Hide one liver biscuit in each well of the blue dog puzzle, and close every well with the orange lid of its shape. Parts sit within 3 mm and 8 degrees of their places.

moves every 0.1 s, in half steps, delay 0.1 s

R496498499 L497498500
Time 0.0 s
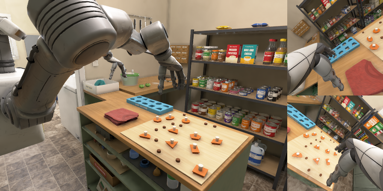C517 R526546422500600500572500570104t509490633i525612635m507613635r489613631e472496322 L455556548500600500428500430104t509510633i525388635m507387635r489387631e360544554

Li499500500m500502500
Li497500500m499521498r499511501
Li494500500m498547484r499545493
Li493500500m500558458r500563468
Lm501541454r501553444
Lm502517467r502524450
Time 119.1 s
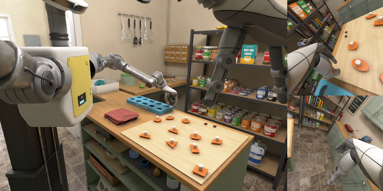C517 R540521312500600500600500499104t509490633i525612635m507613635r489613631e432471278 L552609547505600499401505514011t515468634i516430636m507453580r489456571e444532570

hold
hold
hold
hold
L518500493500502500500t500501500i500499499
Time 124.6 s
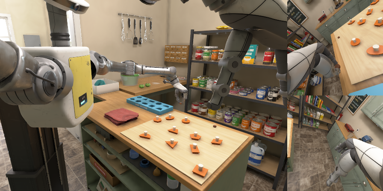C517 R541522311500600500600500499104t509490633i525612635m507613635r489613631e432472277 L570607563504600497426505567007t516467634i517436636m507453576r489456567e470543561

L417502549499512502500
L423506542500510503500
L433514532500508503500
L445522523499506502500
L461528515499506502500
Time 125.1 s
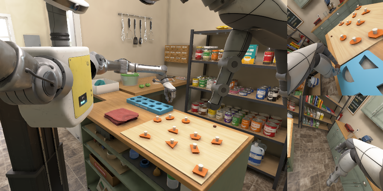C517 R541522311500600500600500499104t509490633i525612635m507613635r489613631e432472277 L551610575504600496433505574007t516467634i517436636m507453576r489456567e457540566

L473530509
L485528503
L492520501e507506498
hold
L497500498
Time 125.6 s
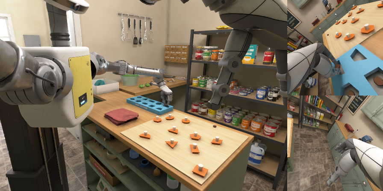C517 R541522311500600500600500499104t509490633i525612635m507613635r489613631e432472277 L546617577503600496434505575007t516467634i517436636m507453576r489456567e455543567

hold
hold
L501506498
L504514498503502500500
L503516500
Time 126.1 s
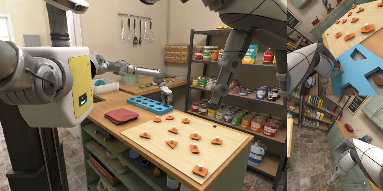C517 R541522311500600500600500499104t509490633i525612635m507613635r489613631e432472277 L547618577503600496434505575007t516467634i517436636m507453576r489456567e455543566

L498512499
L497506498
hold
hold
hold
Lt501498500i500502500
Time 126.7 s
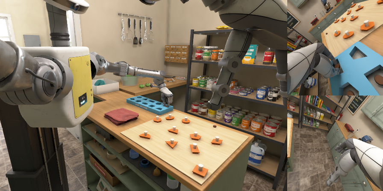C517 R541522311500600500600500499104t509490633i525612635m507613635r489613631e432472277 L547620577503600497435504576006t516467634i517436636m507453576r489456567e456545566

L497496500t500501500i500501500
L497494500i500500499
Li500500499
L498494499t500502500i500499500
L498494499t500503500i500499500
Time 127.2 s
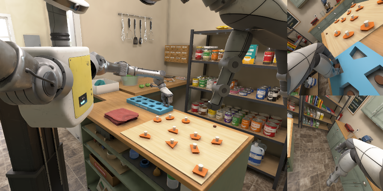C517 R541522311500600500600500499104t509490633i525612635m507613635r489613631e432472277 L547620577503600497435504576007t516466634i517434636m507453576r489456567e456545566

L498492499t499505500i500498500
L497490498t499505500
L497478498t499505500
L498464499
L498456499t500500501i500498500m500500501r500500501
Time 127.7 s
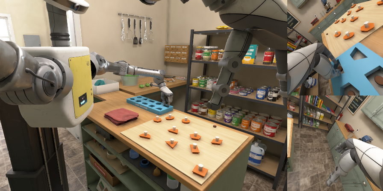C517 R541522311500600500600500499104t509490633i525612635m507613635r489613631e432472277 L547618577503600497435504576013t515471634i517432636m507453576r489456567e456544566

L498456499t500497501i499498500m500500502r500500503
L497464498m500500502
L498474499t500497500m500500502r500500503
Lm499500502
L498496499i500501500m499500502
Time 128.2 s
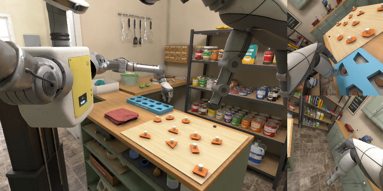C517 R541522311500600500600500499104t509490633i525612635m507613635r489613631e432472277 L547609577503600497435504576012t515470635i516430636m507453578r489456570e454538568

hold
hold
L515496487500498500500i500500499
L535496474t500503500i500496500
L557498458500496500500t499507500i500492500
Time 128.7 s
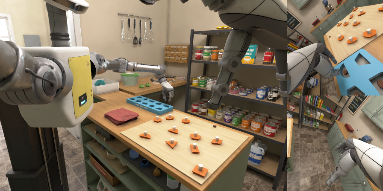C517 R541522311500600500600500499104t509490633i525612635m507613635r489613631e432472277 L549608576503600497434504575011t515469635i517431635m506453580r489456571e455539567

L572498449500494500500
L583498438501492498500e563516477
L586496430501490498500
L586494425501488498500
L582496422500486497500
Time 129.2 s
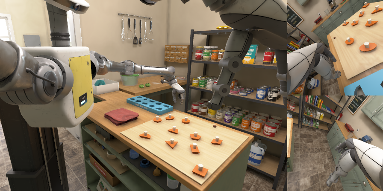C517 R541522311500600500600500499104t509490633i525612635m507613635r489613631e432471277 L570609561503600497429504571022t514476635i517423636m506453580r489456571e468543562

L580496418500484497500
L579498417501482498500
L576496414501480498500
L572496409501480498500e551510463
L567498406500480497500e552508462
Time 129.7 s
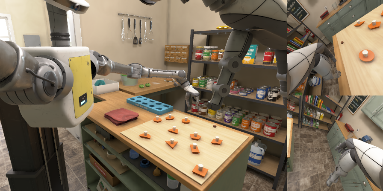C517 R541522311500600500600500499104t509490633i525612635m507613635r489613631e432472277 L591608540503600497419504559022t514476635i517423636m506453580r489456571e482547553

L565498406500480497500
L558498408501482498500
L551498411501484498500
L545498418500486497500
L537500425500488497500
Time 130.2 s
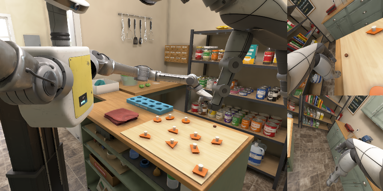C517 R541522310500600500600500499104t509490633i525612635m507613635r489613631e432472277 L606608516503600498411504545022t514476635i517423636m506453580r489456571e495550543

L529504436501492498500
L525508444501494498500
L518514456501494498500
L513516467
L506516482
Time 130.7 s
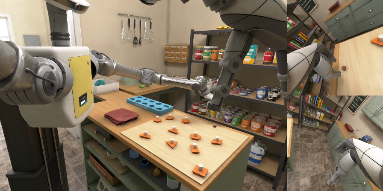C517 R541522310500600500600500499104t509490633i525612635m507613635r489613631e432472277 L614611501504600498408504539022t514476635i517423636m506453580r489456571e503553533

L499516494
L497510500
hold
L497498500
hold
L497502500t501496500i500503500
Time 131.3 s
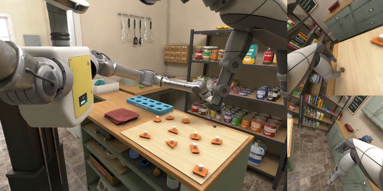C517 R541522310500600500600500499104t509490633i525612635m507613635r489613631e432472277 L614614499504600498408505539022t514476635i517423636m506453580r489456571e504555530

L499520502t501493500i499506500
L502540501t501493500
L502548501t501494500i500507500
L500544500t501495500i501507500
L497528500t501495500i501507500
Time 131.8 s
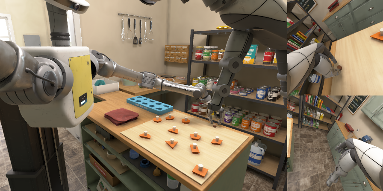C517 R541522310500600500600500499104t509490633i525612635m507613635r489613631e432472277 L615622499504600498408505539010t516468635i516430636m506453580r489456571e505559527

L497512500t501495500i501507500
L497502500t500499499i500503499
Lt500496498i500505498m500500499r500500499
Lm500500497r500500497
hold
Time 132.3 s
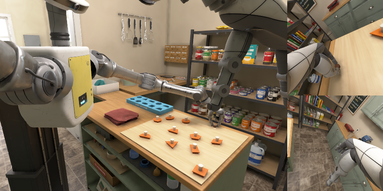C517 R541522310500600500600500499104t509490633i525612635m507613635r489613631e432472277 L615625499505600498408505539005t516465634i517435636m506453579r489456570e505560526

Lm500500497r500500497
hold
L497496500
L496480502e504486505
L495458504
L484434518
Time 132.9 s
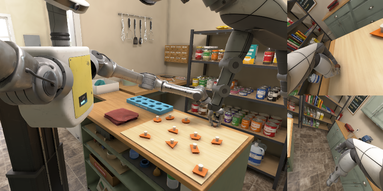C517 R541522310500600500600500499104t509490633i525612635m507613635r489613631e432472277 L615624499504600498408505539006t516465634i517435636m506453576r489456567e505559527

L469422537498502499500
L451434561498506499500
L433456577499508502500
L423478587499508502500
L419492589499510502500
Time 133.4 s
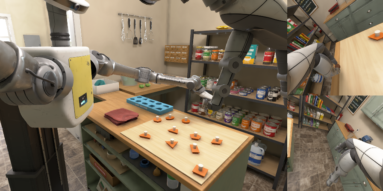C517 R541522310500600500600500499104t509490633i525612635m507613635r489613631e432472277 L606608511505600498409505542006t516465634i517435636m507453576r489456567e495552542

L414498585499514502500
L412498581499518502500
L409498579499520502500e431468548
L406498577499520502500
L402498571499522502500
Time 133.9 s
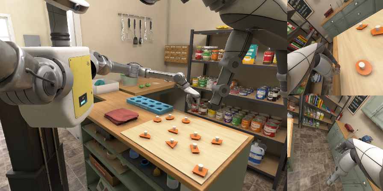C517 R541522311500600500600500499104t509490633i525612635m507613635r489613631e432472277 L585608532505600498415505553006t516465634i517435636m507453576r489456567e476545558

L400498567499522502500
L400498565499522502500
L398498560499522502500
L399498553499522502500
L401498547499520502500t500496499m500500498r500499499e442464516
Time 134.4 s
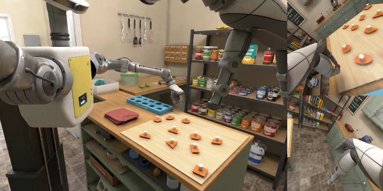C517 R541522311500600500600500499104t509490633i525612635m507613635r489613631e432472277 L560607550505600497427505568006t516465634i517435636m507453576r489456567e457537567

L408500541499516502500e450464512
L418504535500514503500e456470509
L428514528500512503500e468482506
L440522522499508502500
L458528516499506502500t500496499
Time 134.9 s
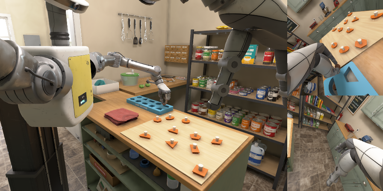C517 R541522311500600500600500499104t509490633i525612635m507613635r489613631e432471277 L538609561504600497437505578006t516465634i517435636m507452574r489455566e443528570

L470530510499504502500t500496500
L484526505499504502500t500496500
L492520501t500496499
hold
Lt500496499
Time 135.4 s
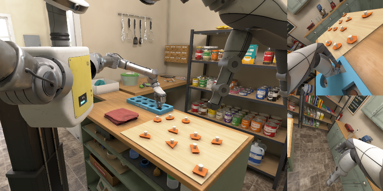C517 R541522311500600500600500499104t509490633i525612635m507613635r489613631e432471277 L531616563503600496440505580006t516466635i517435635m507453574r489455566e441531571

hold
Lt500496499
L498500499t500495499
L498508499t500496499
L498514499t500496499
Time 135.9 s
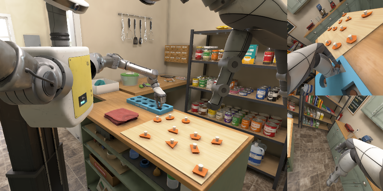C517 R541522311500600500600500499104t509490633i525612635m507613635r489613631e432471277 L531616563503600496440505580006t516466634i517435635m507453574r489455566e441531571

L498510499501500498500t500496499
Lt499496499
Lt499496499
Lt499496499
Lt499497499i500503499
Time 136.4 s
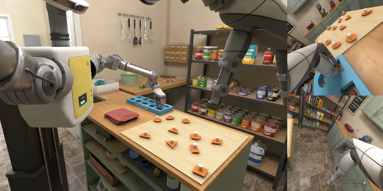C517 R541522311500600500600500499104t509490633i525612635m507613635r489613631e432471277 L531619563503600496440505580006t516466634i517435636m507453574r489455566e441533571

L498496499t500499500i500501500
Lt500501500i500499500
L498494499
Lt500501500i500499500
Lt500501500i500499500
L498496499t500503500i500497500
L498492499i499497500
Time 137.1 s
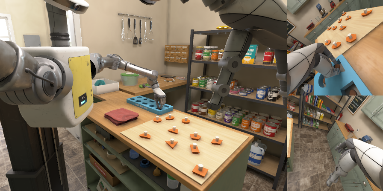C517 R541522311500600500600500499104t509490633i525612635m507613635r489613631e432471277 L531618563503600496440505580008t516467634i517433636m507453574r489455566e441532571

L498488499
L497478498m500500501r500500501
L497466498t500499500i500499500m500500502r500501503
L498456499r500501504
L497456500m500500502
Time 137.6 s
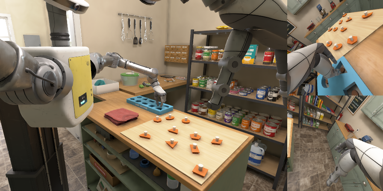C517 R541522311500600500600500499104t509490633i525612635m507613635r489613631e432471277 L531614563503600496440505580012t515470634i516431636m507453575r489456567e440529571

L497466500m500500502r500500502
L498476499m500500502
L497488498m500500502r500500501
Lm500500502
Lm500500502
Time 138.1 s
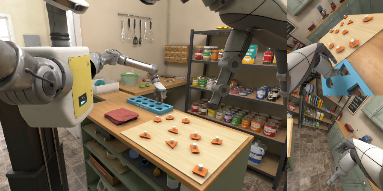C517 R541522311500600500600500499104t509490633i525612635m507613635r489613631e432471277 L531607563503600496440505580011t515469635i517430636m507453579r489456571e439524571

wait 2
Lt499504501i500494502m500500505
Lt497516502i501481502m499496522
Lt495531501i504468501m497474545
Lt495535498i507467498m497445548
Lt496526496i506477496m500441530
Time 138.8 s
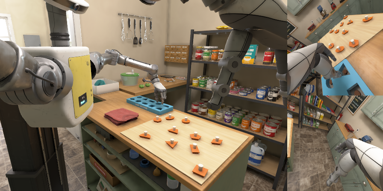C517 R541522311500600500600500499104t509490633i525612635m507613635r489613631e432471277 L531607563503600496440505580039t513485637i518411638m506448605r489456571e439524571

Lt498513497i505489497m503465508
Li503496499m503483500
hold
hold
Le499514502
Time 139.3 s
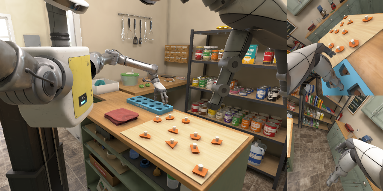C517 R541522311500600500600500499104t509490633i525612635m507613635r489613631e432471277 L531607563503600496440505580104t509510633i525389635m507388635r489456571e439524571

Re503500502 Le490534500
Le484550501
L498498499e481562498
Le485568496
Le488568493
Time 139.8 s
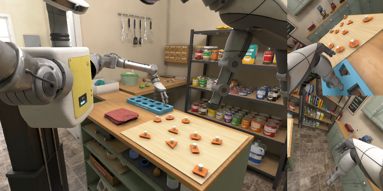C517 R541522311500600500600500499104t509490633i525612635m507613635r489613631e432472277 L531607563503600496441505580104t509510633i526388635m507387635r489456571e436533571

hold
hold
hold
hold
L509496485500498500500t500497501m500501500
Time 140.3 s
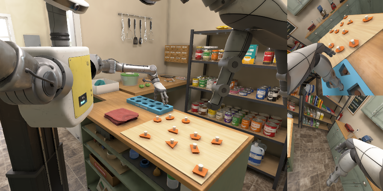C517 R541522311500600500600500499104t509490633i525612635m507613635r489613631e432472277 L531607563503600496440505580104t509510633i526388635m507387635r489456571e434541570

L523498470t501494501i500504501m500504500
L541498450502496501500t501491501i500507501m500508500
L552498439502492501500t502490500i500510500m500510500
L562496426502488501500t502491500i500510500m500510500
L565496422503486500500t502491500i500509500m500510500
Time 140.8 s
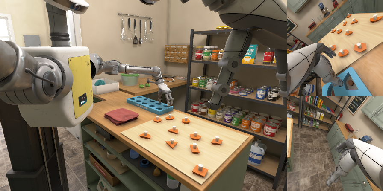C517 R541522311500600500600500499104t509490633i525612635m507613635r489613631e432472277 L541607553502600497437504577086t510499634i525398636m507397635r489456571e440543569

L568496418503484500500t502491500i500509500m500511500
L568496418501482498500t502490500i500510500m500511500
L564496423501480498500t502490500i500509500m500511500
L559498429503480500500t502490500i500509500m500511500
L551498436502482501500t502491500i500510500m500510500
